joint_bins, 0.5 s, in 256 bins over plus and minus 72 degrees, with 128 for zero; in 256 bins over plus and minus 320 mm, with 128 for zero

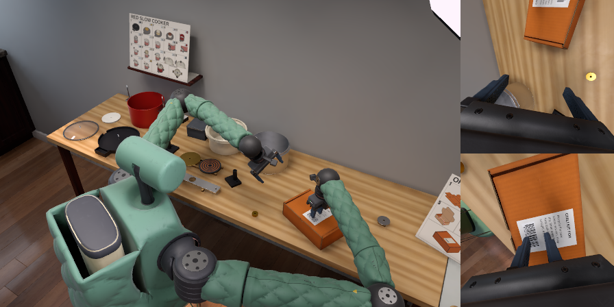R joints 87 50 -84 115 92 -86 -22, 701 -162 101, 0 14 -99, 100 -4 0, 29. L joints 100 41 -88 132 69 -90 -2, 639 63 211, 53 -3 -85, -85 4 -53, 110. Torso joints 597. Base. Camera -214 -872 1289, 45 65 -62, 81 -58 -2

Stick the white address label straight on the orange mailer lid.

136 141 132 127 138 120 115 208 128 128 128 128 128 128 128 255 127 128 128 128
